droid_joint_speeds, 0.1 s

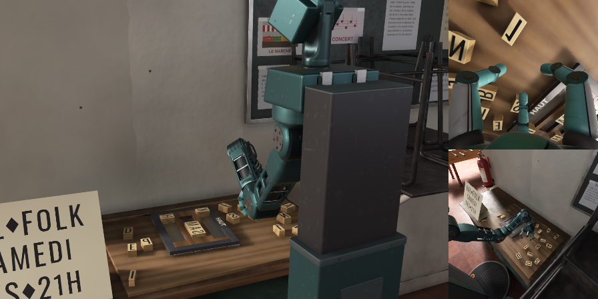R joints 11 35 84 -41 -112 -124, 509 -148 74, -15 5 -99, -2 100 5, 69, tips 0 -43 152, 37 21 152, -37 21 152. Torso joints 594. Base. Camera -847 669 765, 86 -43 -28, -45 -89 1

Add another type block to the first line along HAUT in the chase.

[0.61, -0.35, 0.65, 0.19, 0.16, -0.07, 0.54, 0.000, 0.000, 0.000, 0.000, 0.000, 0.000, 0.000, 0.000, 0.000, 0.000, 0.000, 0.000, 0.00]
